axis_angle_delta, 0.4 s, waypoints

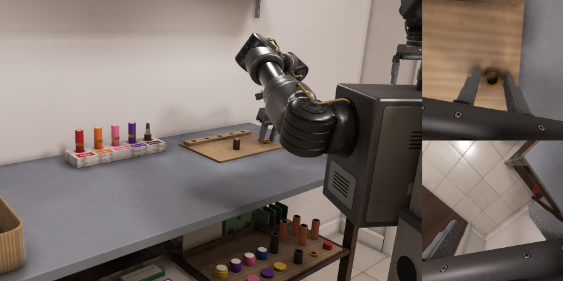R 572 -311 263, 0 0 -100, 0 100 0, 110. L 682 143 26, 27 10 -96, 33 -94 0, 38. Base. Camera -761 623 460, 94 -18 -29, -17 -98 5

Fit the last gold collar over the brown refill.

right position: 0.0 0.0 0.0
left position: 0.0 0.0 0.0; rotation: -0.65 -0.68 -0.35 0.1; gripper: 0.0
base: 0.0 0.0 0.0
